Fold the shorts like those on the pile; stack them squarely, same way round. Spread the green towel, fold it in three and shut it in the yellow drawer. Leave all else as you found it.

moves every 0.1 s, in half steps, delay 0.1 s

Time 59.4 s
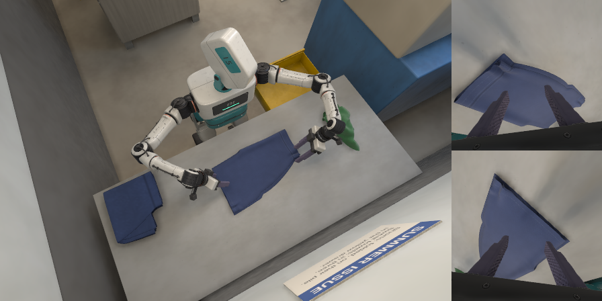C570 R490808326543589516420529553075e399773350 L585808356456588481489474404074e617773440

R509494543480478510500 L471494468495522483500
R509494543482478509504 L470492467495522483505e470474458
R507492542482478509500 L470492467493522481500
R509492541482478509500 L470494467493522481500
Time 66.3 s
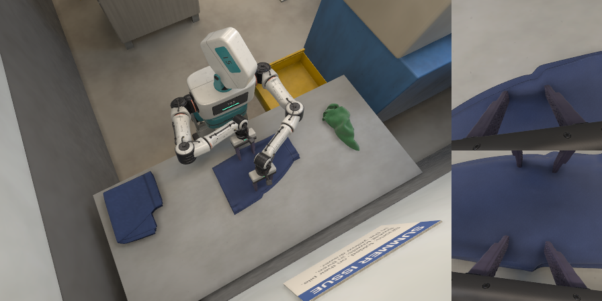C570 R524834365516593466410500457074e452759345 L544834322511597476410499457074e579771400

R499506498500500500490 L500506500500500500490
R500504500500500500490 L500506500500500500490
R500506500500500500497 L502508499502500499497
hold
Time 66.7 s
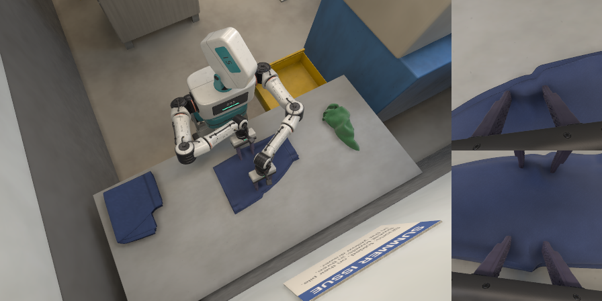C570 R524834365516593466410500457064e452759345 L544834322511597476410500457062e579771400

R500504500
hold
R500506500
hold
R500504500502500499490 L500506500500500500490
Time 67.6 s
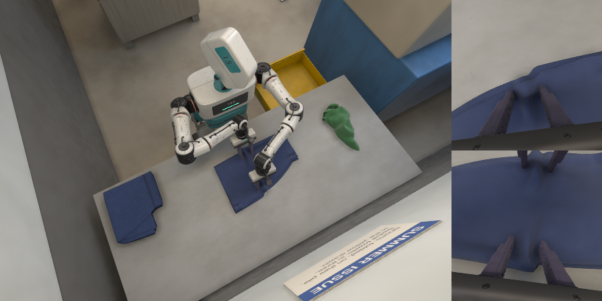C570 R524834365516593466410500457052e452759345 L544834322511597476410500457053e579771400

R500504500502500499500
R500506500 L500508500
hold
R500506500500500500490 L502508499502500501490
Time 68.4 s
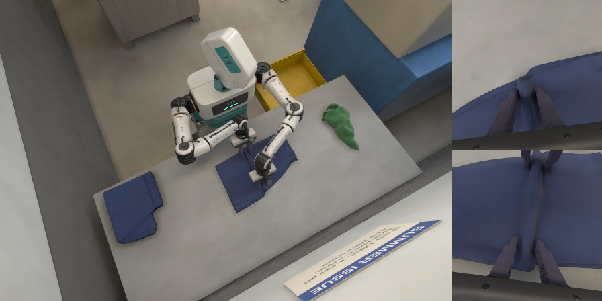C570 R524834365516593466410500457038e452759345 L544834322511597477410499457038e579771400

R499506498502500501490 L500508500502500499490
R498506499500500500497 L500508500502500499497
R498506501500500500500
R500506500501500502490 L502508499501500502490
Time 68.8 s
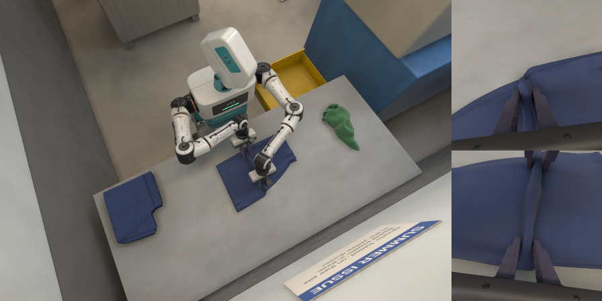C570 R524834364516593466410500457026e452759345 L544834322511597477410500457026e579771399

R500506500502500501490 L502508499501500502490
R498506499502500501491 L500508500500500500491
R498506499500500500491 L500508500500500500491
R499508498500500500494 L502512499502500499494
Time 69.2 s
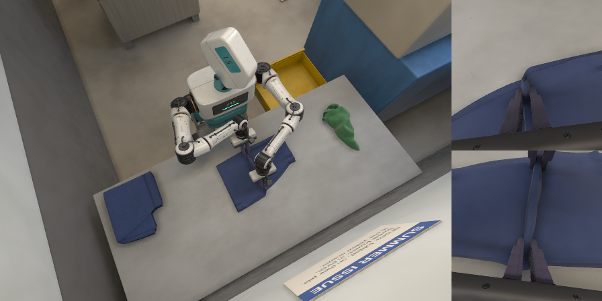C570 R524833365516593467410501457012e452759345 L544833322510597476410499457012e580771400

R498508499501500502494 L504510499502500499494
R498508499501500502494 L504510499502500499494
L504510499500500500494
R498506499 L502510499500500500495
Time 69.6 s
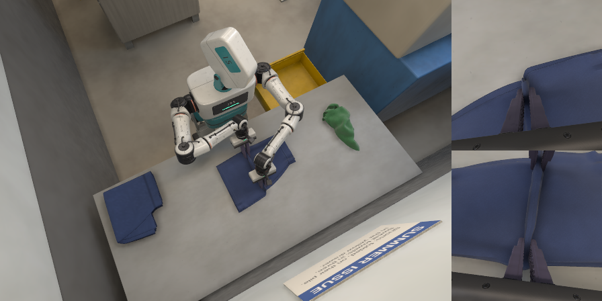C570 R524834365517593466410501457011e452759345 L544834322510597476410499457011e579771400

L502510499502500499495
hold
hold
hold
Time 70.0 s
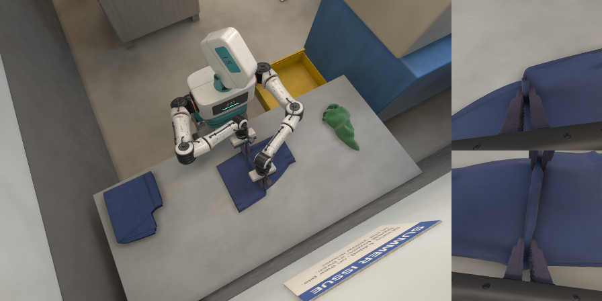C570 R524834365517593466410501457011e452759345 L544833322510597477410499457011e579771400

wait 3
R498500499 L502504499
R498492499 L502496499
R500482500 L502484499
R500472500 L499472498
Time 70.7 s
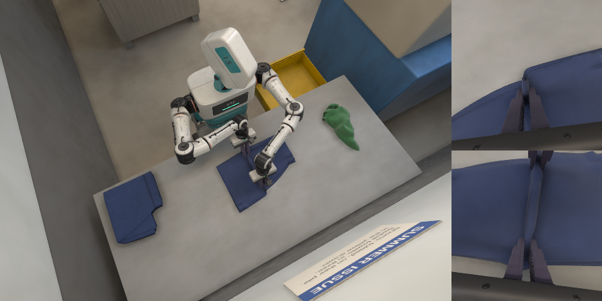C570 R524832364516593466410500457011e451759345 L544833322510597477410500457010e579771400

R500462500 L500464500
R499458498 L500460500
R503458495 L501458496
R504458493 L502458493
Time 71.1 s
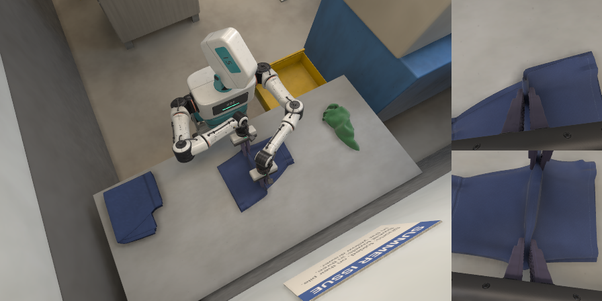C570 R524824364516593467410500457011e450756346 L544825322510597477410500457009e578768400

R504458491 L504460491
R504460491 L506460490
R505460488 L504460491
R505460488 L504460491
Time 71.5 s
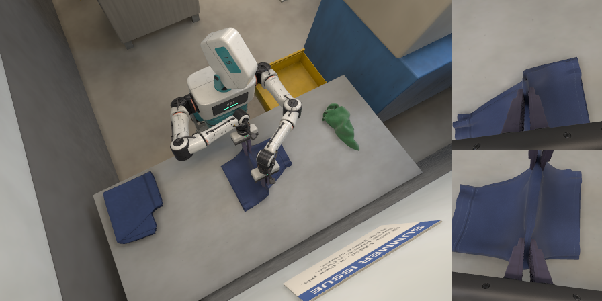C570 R525815362516593467410500457011e449752347 L545816320510597477410500457009e575764400

R504464491 L504464491
R502468493e496482509 L502468493
R502476493 L503476495
R503484495 L501484496
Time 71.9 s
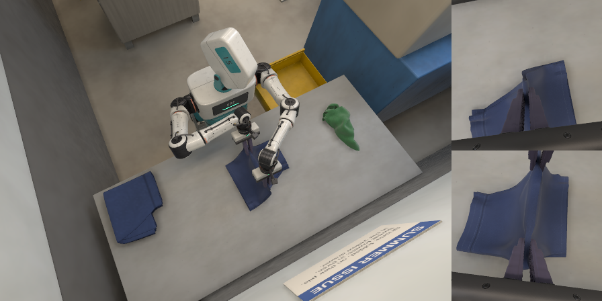C570 R526807360516593466410500457011e448749349 L546808318510597477410500457009e571761399

R501492498 L501492498
hold
hold
hold
hold
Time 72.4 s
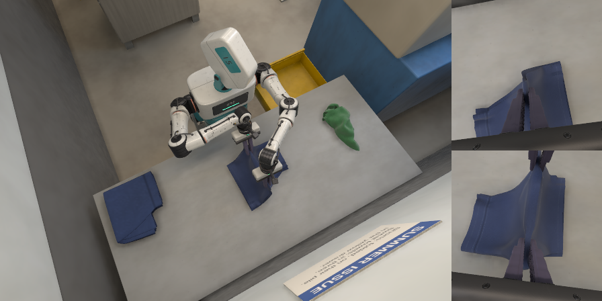C570 R526806360516593466410500457011e448748349 L546807318511597477410500457009e570760399

hold
R500494500 L500494500e499486502
R500484500e500484500 L500484500e501478502
R500472500e500472500 L500472500e501470502
R500462500e500462500 L500464500e500464500
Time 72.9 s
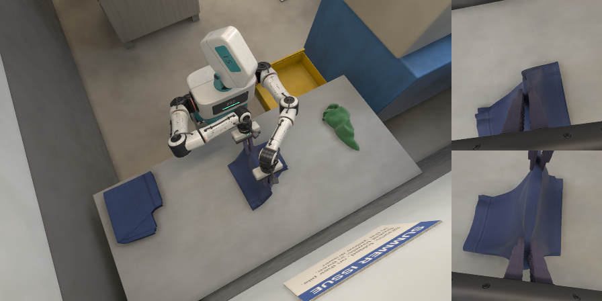C570 R526804360516593466410500457011e448747349 L546805318511597477410500457009e570758399

R500454500e501456502 L500454500e500456500
R501446502e501452502 L498446501e496452501
R501448502e501454502 L500446500e496454501
R498454501e501458502 L500454500e498458501
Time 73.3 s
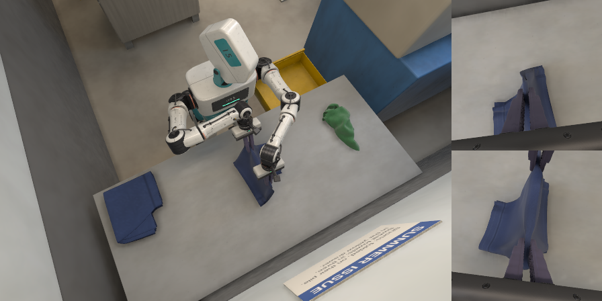C570 R526793360516593466410500457011e448737350 L546794318510597477410500457009e570748399

R500462500e500460500 L500462500e502460499
R500462500e500458500 L500462500e502458499
R500460500e500458500 L500458500e502458499
R500456500e500458500 L500456500e500458500
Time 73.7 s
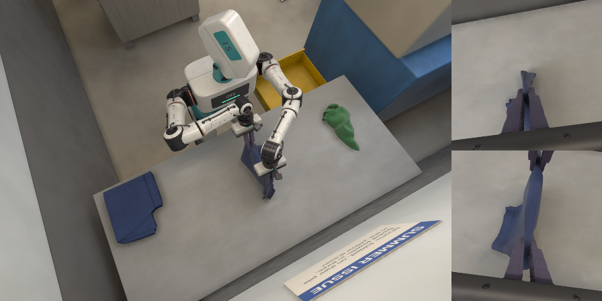C570 R526784360516593466410500457011e448728350 L546785318511597477410500457009e569739399

R500456500e500458500 L500456500e500458500
R501458502e500458500 L500458500e500458500
R501458502e500458500 L500458500e500458500
R500456500e500458500 L500456500e500456500
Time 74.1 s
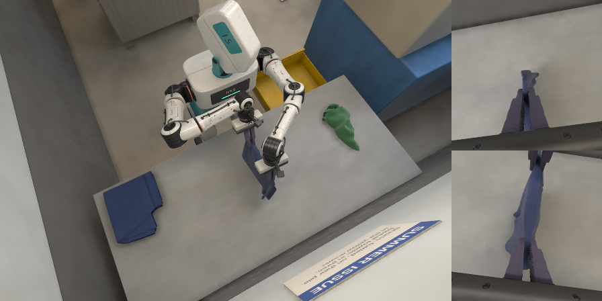C570 R526775360516593466410500457011e448719350 L546775318511597477410500457009e569730399

R498456501e500456500 L500456500e501456502
R498458501e500458500 L500458500e502458501
R500458500e500458500 L500458500e502458499
R500458500e500456500 L500458500e500456500
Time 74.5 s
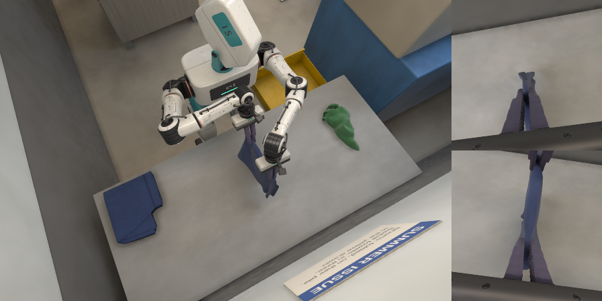C570 R526765360516593466410500457011e448710350 L546766318511597477410500457009e569721399

R500462500e500458500 L500462500e502458501
R500472500e501464498 L498472501e506466500
R500484500e501478498 L500484500e504480501
hold
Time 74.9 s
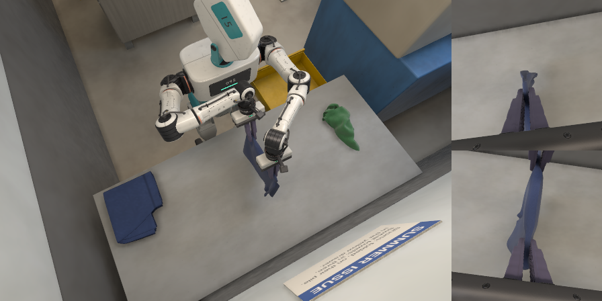C570 R526758360516593466410500457011e448701349 L546759318511597477410500457009e570712399

hold
hold
hold
hold
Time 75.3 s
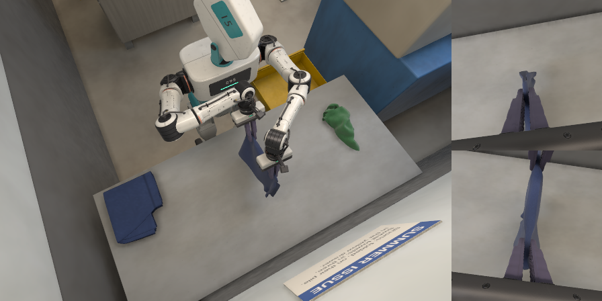C570 R526758360516593466410500457011e448700349 L546759318511597477410500457009e570711399

hold
hold
hold
hold
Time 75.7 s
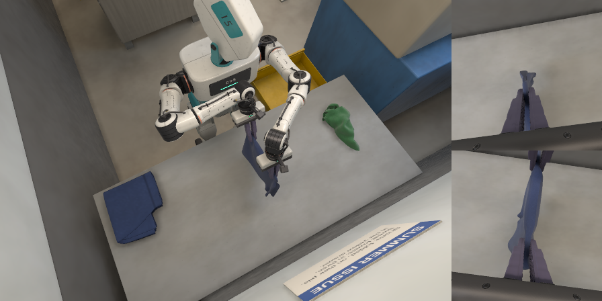C570 R526758360516593466410500457011e448700349 L546759318511597477410500457009e570711399

hold
hold
hold
hold
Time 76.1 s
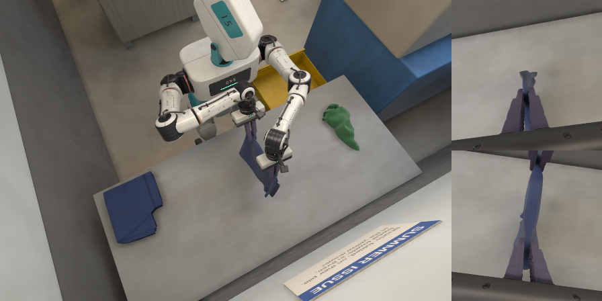C570 R526758360516593466410500457011e448700349 L546759318511597477410500457009e570711399

hold
hold
hold
hold
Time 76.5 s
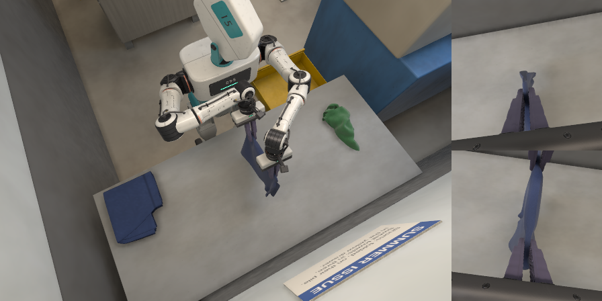C570 R526758360516593466410500457011e448700349 L546759318511597477410500457009e570711399

hold
hold
hold
hold
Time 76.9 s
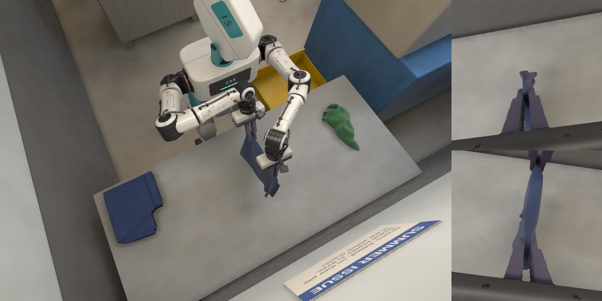C570 R526758360516593466410500457011e448700349 L546759318511597477410500457009e570711399

hold
hold
hold
hold
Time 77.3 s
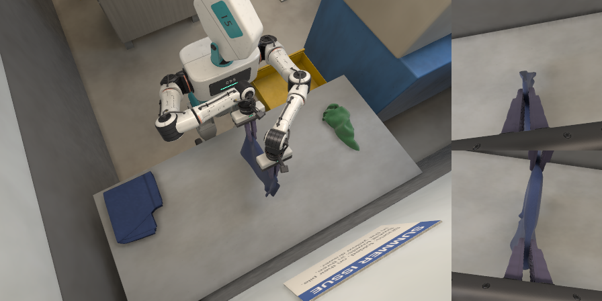C570 R526758360516593466410500457011e448700349 L546759318511597477410500457009e570711399

B495500500
B485500500
B472500500
B459500500
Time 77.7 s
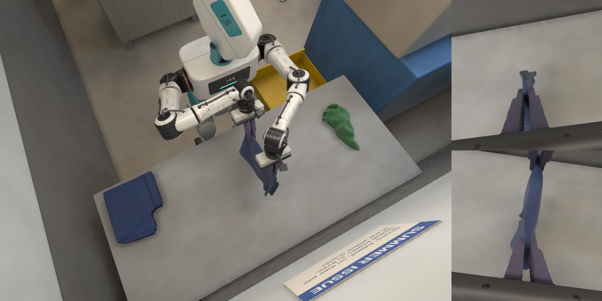C570 R524758363516593467410500457011e447700352 L545759321510597478410500457009e569711402

B449500499
B442500499
B438500500
B438500500
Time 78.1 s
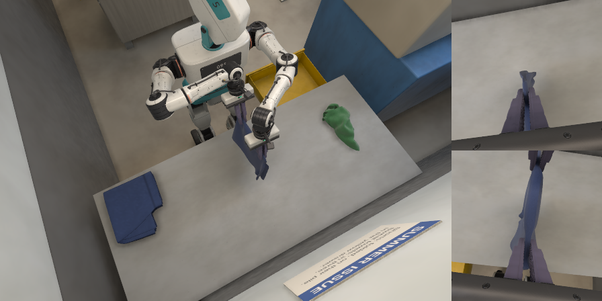C570 R514758384516593466410500457011e437700371 L534759342510597477410500457009e560711420

B441500500
B448500499
B456500499
B467500500
